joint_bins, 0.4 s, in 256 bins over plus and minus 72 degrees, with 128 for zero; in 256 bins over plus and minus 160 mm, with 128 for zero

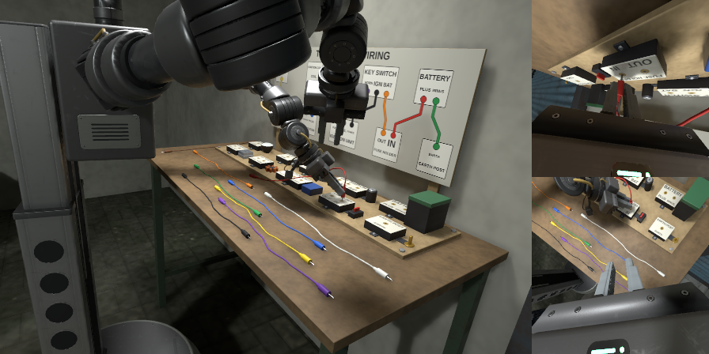R joints 120 72 -97 120 -71 24 88, 466 -346 274, 27 46 -85, 87 -50 0, 20. L joints 94 -11 -119 75 -34 -27 -40, 642 -154 70, 61 -39 -69, 54 84 1, 11. Torso joints 738. Base. Camera 102 -934 415, 34 88 -33, 94 -34 6

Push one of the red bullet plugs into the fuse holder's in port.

128 128 128 127 128 128 127 46 124 127 126 124 131 128 125 1 128 128 128 128
